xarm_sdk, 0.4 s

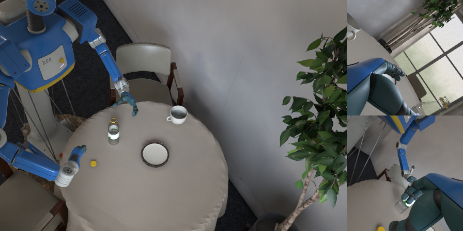R 472 -199 876, -16 39 -91, -35 84 42, 51, tips 15 14 124, 21 80 125, 4 80 125. L 434 181 872, 27 -95 14, -96 -26 8, 96, tips 15 13 123, 21 -106 124, 4 -106 125. Base. Camera 1209 -778 2402, -27 56 -78, 81 58 13
right.set_servo_cartesian([472.5, -199.0, 875.5, 155.0, 0.2, -157.7])
right.set_gripper_position(448)
right.move_thumb(15.4, 14.0, 124.4)
right.move_index(20.8, 79.6, 124.9)
right.move_middle(4.1, 79.6, 125.1)
left.set_servo_cartesian([434.5, 180.8, 871.7, 29.4, -80.7, 75.9])
left.set_gripper_position(850)
left.move_thumb(15.1, 12.7, 122.9)
left.move_index(20.9, -105.8, 123.9)
left.move_middle(3.9, -105.8, 125.5)
base.move(0.0, 0.0, 0.0)

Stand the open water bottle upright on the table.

finish()
